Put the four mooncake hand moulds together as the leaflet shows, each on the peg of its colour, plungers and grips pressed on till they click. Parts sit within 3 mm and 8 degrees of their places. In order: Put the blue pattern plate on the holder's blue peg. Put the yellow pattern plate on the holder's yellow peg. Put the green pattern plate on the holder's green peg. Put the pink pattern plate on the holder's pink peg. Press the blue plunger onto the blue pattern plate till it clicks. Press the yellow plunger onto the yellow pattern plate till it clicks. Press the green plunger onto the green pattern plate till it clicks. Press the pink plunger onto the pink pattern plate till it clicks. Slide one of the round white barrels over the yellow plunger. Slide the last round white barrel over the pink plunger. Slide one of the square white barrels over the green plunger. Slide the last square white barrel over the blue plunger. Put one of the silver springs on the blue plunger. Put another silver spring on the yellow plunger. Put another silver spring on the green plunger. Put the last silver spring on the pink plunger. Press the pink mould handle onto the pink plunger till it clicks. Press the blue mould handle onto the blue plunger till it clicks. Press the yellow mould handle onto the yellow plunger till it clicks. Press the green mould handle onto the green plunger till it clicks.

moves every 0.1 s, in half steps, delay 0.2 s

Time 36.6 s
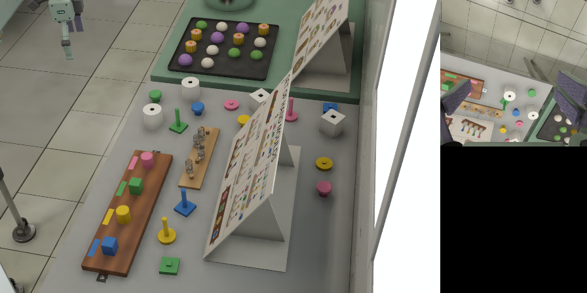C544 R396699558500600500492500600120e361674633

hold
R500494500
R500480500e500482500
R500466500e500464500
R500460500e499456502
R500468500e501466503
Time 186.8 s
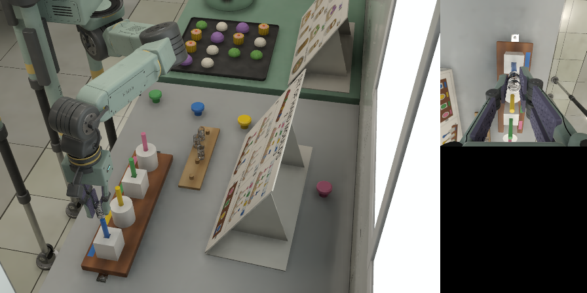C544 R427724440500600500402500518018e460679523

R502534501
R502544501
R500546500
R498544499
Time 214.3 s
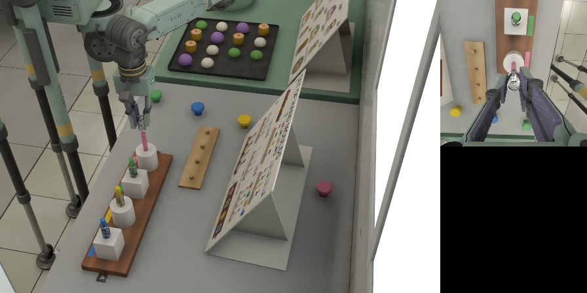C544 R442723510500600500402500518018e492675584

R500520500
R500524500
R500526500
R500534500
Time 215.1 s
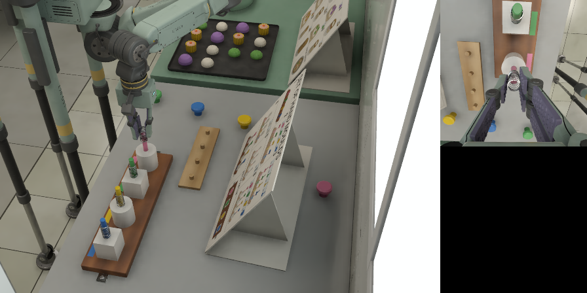C544 R442734510500600500402500518018e494678584

R500524500
R500514500
R500510500
hold
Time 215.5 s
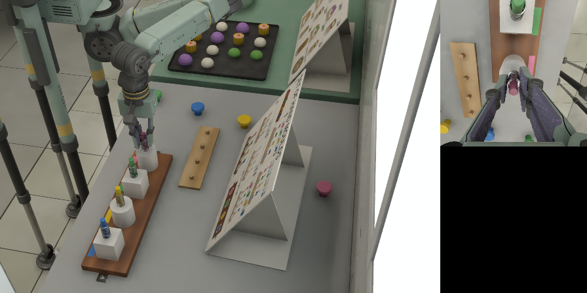C544 R442741510500600500402500518018e495681584

hold
hold
R500500500500500500538
hold
hold
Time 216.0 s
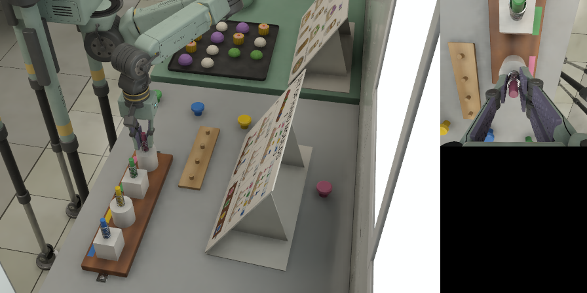C544 R442742510500600500402500518018e495682584

hold
hold
hold
hold
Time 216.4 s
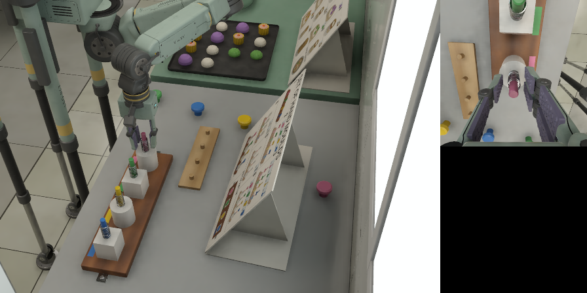C544 R442742510500600500402500518039e495682584

hold
R500484500
R500458500
R511436509
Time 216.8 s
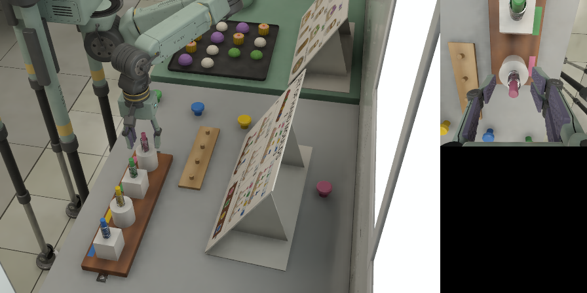C544 R442742510500600500402500518056e495682584

R529428522497500501500
R549442539495500501500
R571468557495500501500
R583492567492500502500e506554609
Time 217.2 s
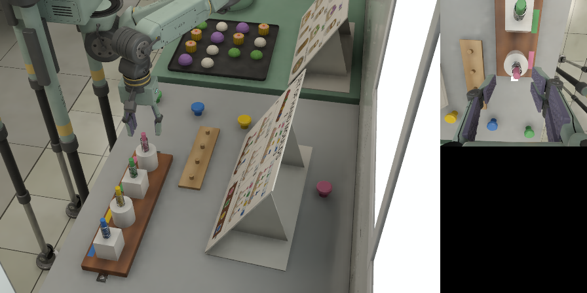C544 R445730512500600499402500518056e494678588

R589502573492500502500
R587506572492500502500e481544620
R586508571490500501500e463528618
R586506571491500499500
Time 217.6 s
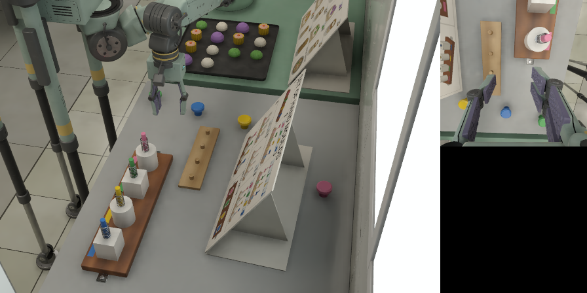C544 R462725526498600492402500518056e494688612

R587506569493500500500e459532594
R592508568492500502500e453522586
R594506564490500501500e458528568
R596506558491500499500
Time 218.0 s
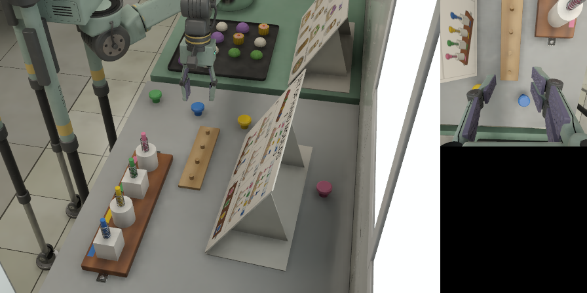C544 R481727541497599485402500518056e486696635

R602508552493500500500
R603508542492500502500
R605508531490500501500e490500513
R607508520488502500500e501494498
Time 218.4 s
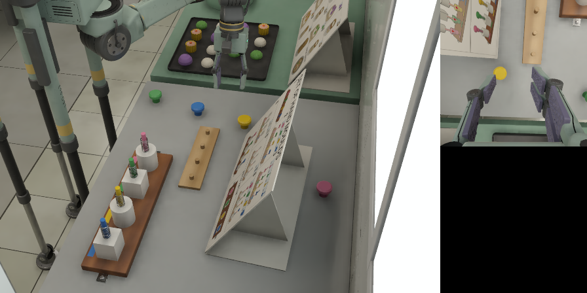C544 R502728554495597478402500518056e480703647

R610506511488502500500e516506482
R611508497487504502500
R615508488486504501500
R611508476486504501500
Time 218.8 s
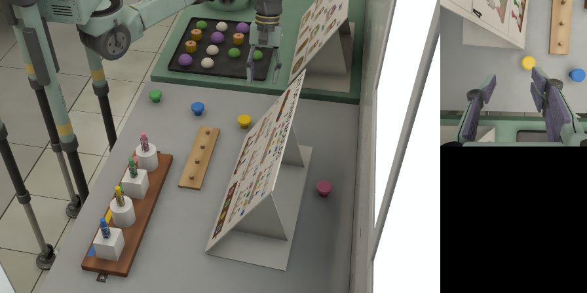C544 R525730559493595470402499520056e480705646

R606512464487502502500
R598520450487502502500
R591526436486502501500
R571532421484502500500
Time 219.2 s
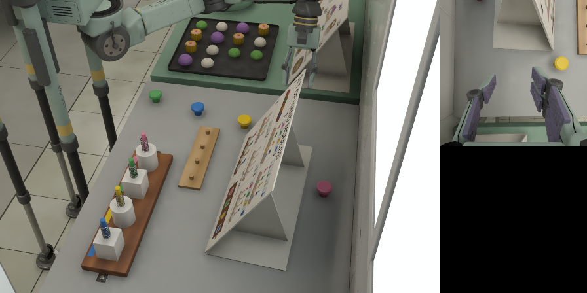C544 R549732556489591460403499523056e489707633

R546540404483500501500
R525544393480500502500
R504544393480498502500
R492544390479498504500
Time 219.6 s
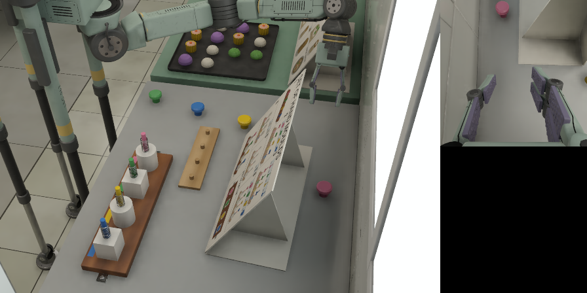C544 R564739540486585450403499525056e497711614

R488538389478500505500
R487528401474500505500
R486516419467498508500
R487510433464498509500
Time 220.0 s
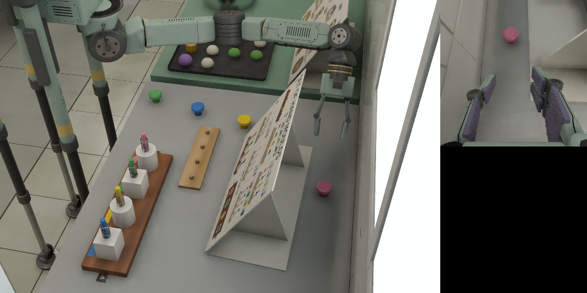C544 R564748518483576437403499525056e500719604

R490504447468500506500
R492502463478500505500
R495500481489500503500
hold
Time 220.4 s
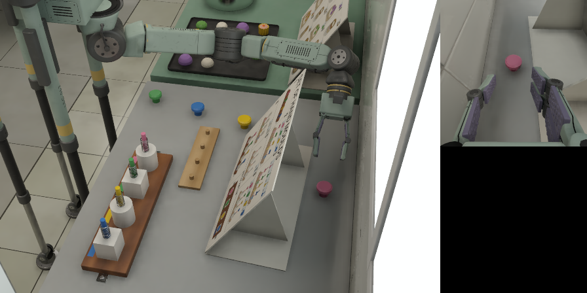C544 R562751504480558421403500525056e499730600

hold
hold
hold
Re502482508
Re502468515
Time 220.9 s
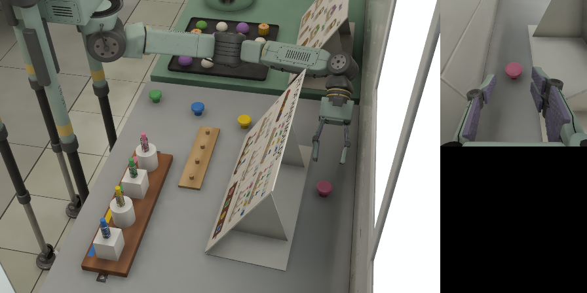C544 R561751501479554419403500525056e499732599

Re505460515
Re504462512
hold
R500500500e501488503
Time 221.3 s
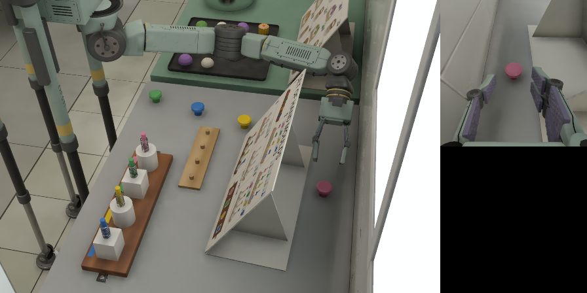C544 R561751501479554419403500525056e499726601

Re502490501
hold
hold
hold
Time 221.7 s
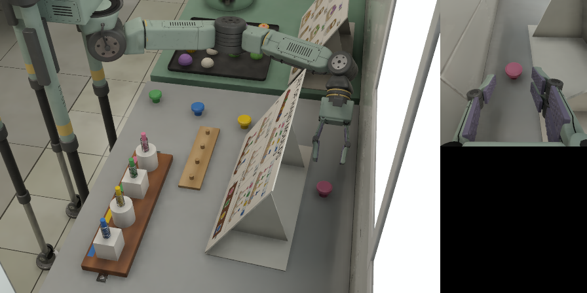C544 R561751501479554419403500525056e500722602

R494512482
R491524464
R488532451
R487532452
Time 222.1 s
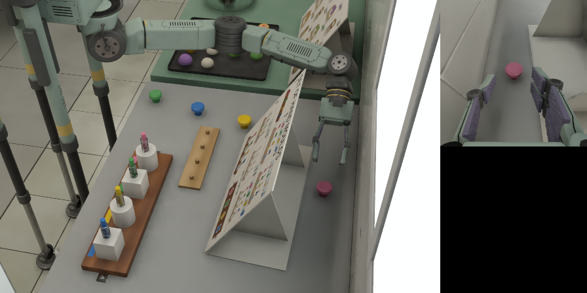C544 R561751500480554419403500524056e500723602

R488532455
R491526464
R494518475
R497510486
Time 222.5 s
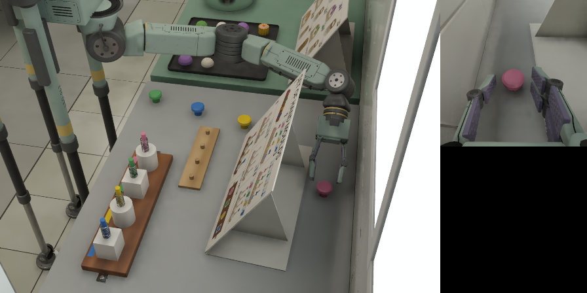C544 R558758490479554419403500525056e500726595

R498504492
hold
R500500500
hold
